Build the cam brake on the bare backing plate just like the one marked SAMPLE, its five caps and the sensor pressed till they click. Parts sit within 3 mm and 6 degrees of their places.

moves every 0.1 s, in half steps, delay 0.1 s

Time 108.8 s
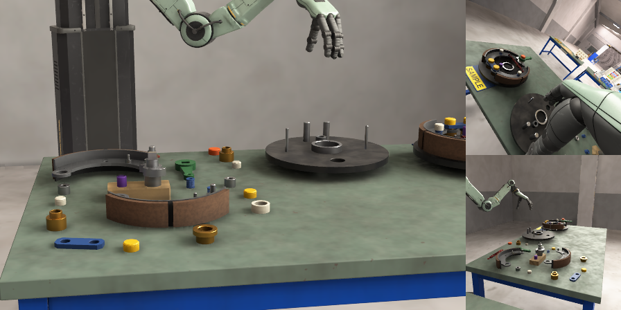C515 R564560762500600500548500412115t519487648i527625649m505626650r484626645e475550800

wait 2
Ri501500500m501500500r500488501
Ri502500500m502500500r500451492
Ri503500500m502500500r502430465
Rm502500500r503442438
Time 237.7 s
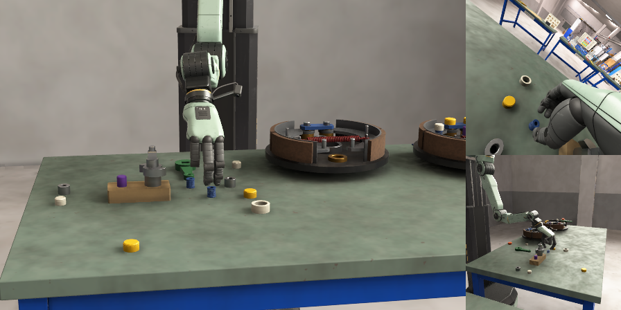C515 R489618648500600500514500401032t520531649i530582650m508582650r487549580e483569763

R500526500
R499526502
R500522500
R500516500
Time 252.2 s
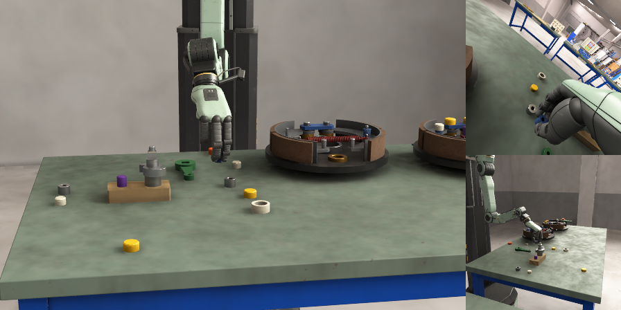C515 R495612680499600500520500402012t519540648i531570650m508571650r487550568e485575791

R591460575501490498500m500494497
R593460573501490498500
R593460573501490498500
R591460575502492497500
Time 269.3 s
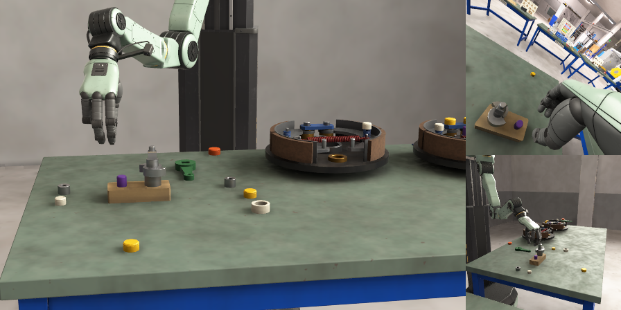C515 R429594644501600501494501400036t520529649i531584650m508584649r487548579e460558749

R410526454498516503500
R435556466498510503500
R455574476496508502500
R477582485
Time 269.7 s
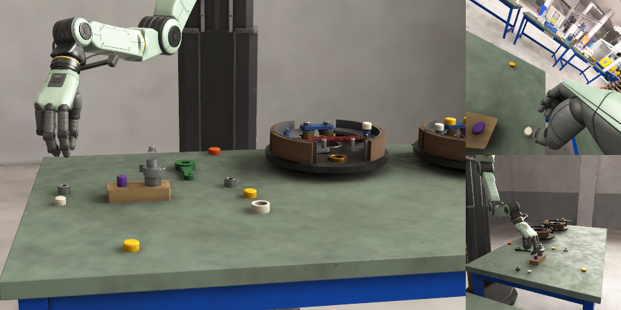C515 R409600634501600501483501402036t520529649i531584650m508584649r487548579e451547739

R492584494499502502500
R501568498
R503544500
R504522501
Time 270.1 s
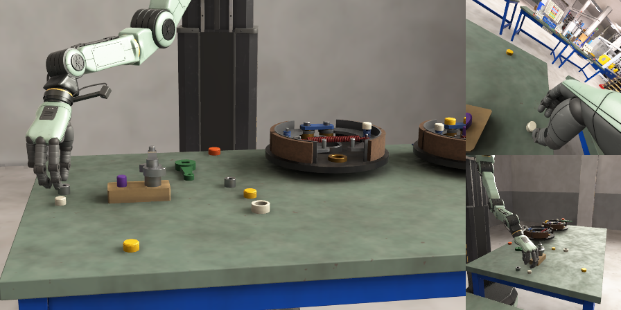C515 R405617632501600501480501402036t520529649i531584650m508584649r487548579e448543736

R503506500
hold
hold
R502510501
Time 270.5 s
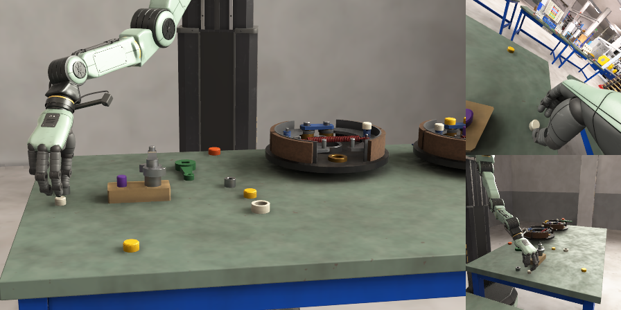C515 R406620632500600500480501402036t520529649i531584650m508584649r487548579e448543736

R500520503499502502500
R500524503
R502522501
R500516500
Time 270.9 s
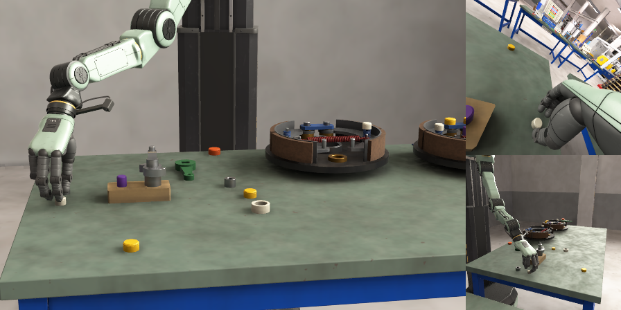C515 R406623633500600500479500402036t520529649i531584650m508584649r487548579e448543736

R500512500
R500508500
hold
hold
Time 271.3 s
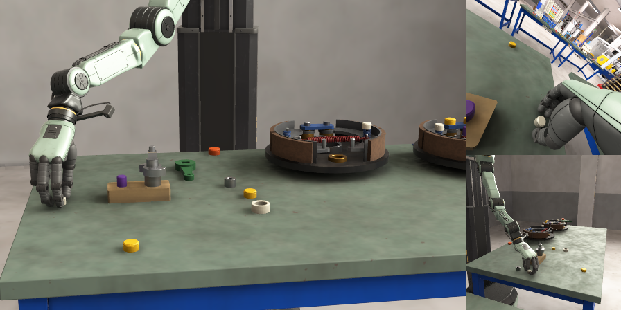C515 R406626633500600500479500402036t520529649i531584650m508584649r487548579e447542735

hold
Rt500504500i500497500m500497500
Rt500506500i500495500m500496500
Rt500506500i500495500m500496500
Rt500505500i500495500m500496500
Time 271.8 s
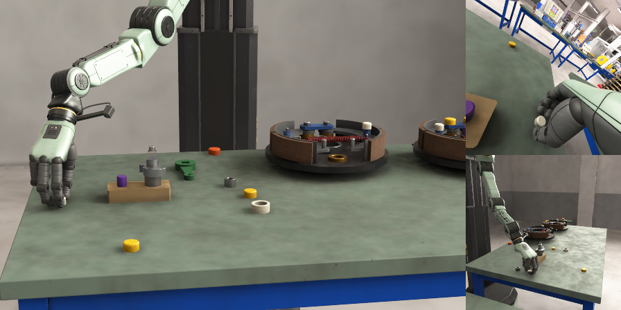C515 R406626633500600500479500402028t520533649i531580650m508580649r487548579e447542734

Rt500504500i500495500m500496500
Rt500504500i500495500m500496500
Rt500505500i500495500m500496500
Rt499500500i500497500m500496500
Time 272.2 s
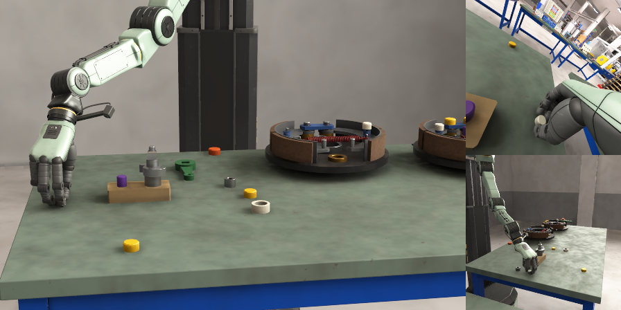C515 R406626633500600500479500402019t520537649i531575650m508576650r487548579e447542735

Rt500502499m501500500
Rt501512496i498494498m500496498r500500499
Rt502524492i498490496m499492496r500500496
Rt503530489i497486495m499487495
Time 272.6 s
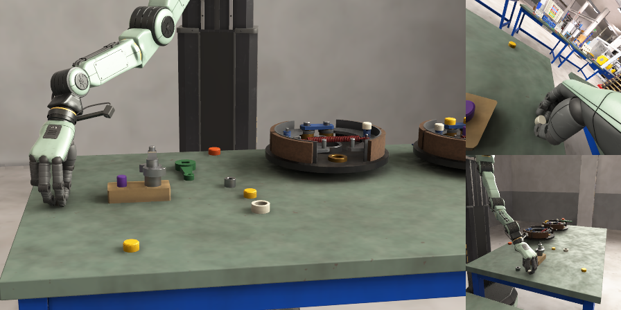C515 R406626633500600500479500402016t520539648i531573650m508574649r487548579e447542735

R500496500m499487495r500500496
R500492500t503527490i497485495r500500497
R500482500r500500497
R500470500r500501497
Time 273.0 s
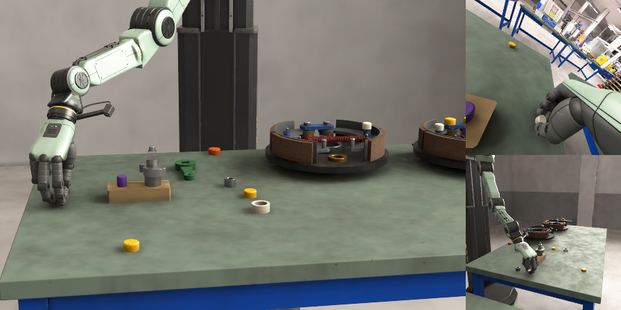C515 R406625633500600500479500402014t519541648i531573650m507574649r487549574e448542735

R505458504
R516448509r500501497
R523442515
R534448521r500501497
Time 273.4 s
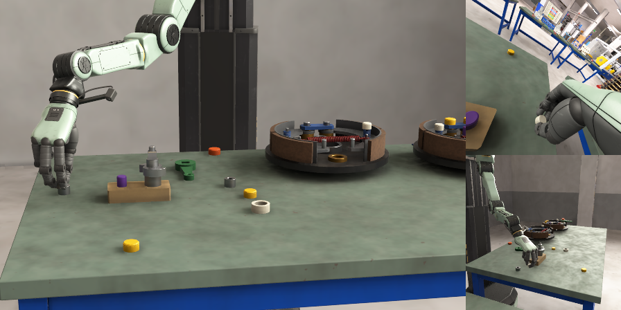C515 R408615634499600500479499402014t519541648i530573650m507574649r487550570e450547739

R551464532
R565478540
R575482547501498498500r500501499
R587486554
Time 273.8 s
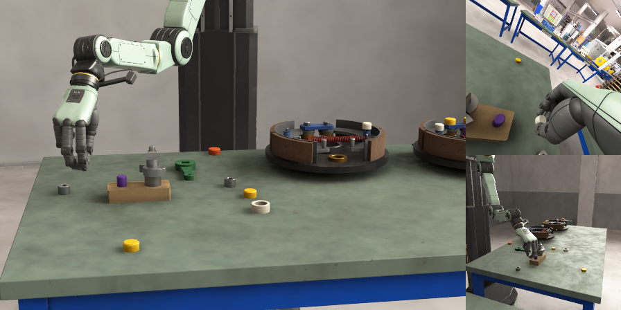C515 R420607641499600499479499402014t519541648i530573650m507574649r487551568e458557748

R598490562
R604492564
R606490566
R606490566
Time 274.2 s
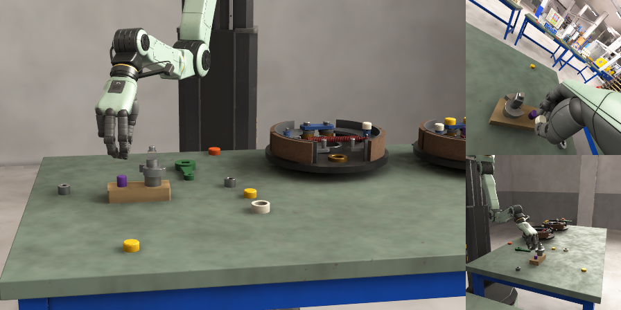C515 R441604655499600499480499402014t519541648i530573650m507574649r487551567e470567762

R606492566
R607492567
R607490567
R606490566501498498500
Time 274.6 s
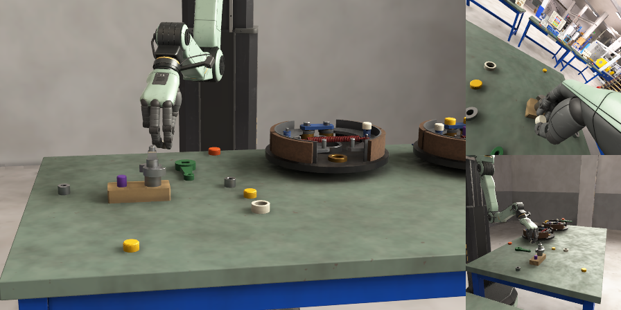C515 R465602669499600499480499402014t519541648i530573650m507574649r487551567e480573778

R605490567
R607490567
R607490567
R606492566
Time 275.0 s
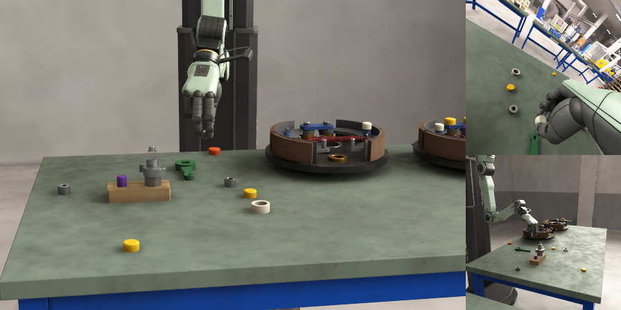C515 R488599684499600498480498402014t519541648i530573650m507574649r487551567e485576792

R604492564
R600490564504498498500
R598490562
R598492560
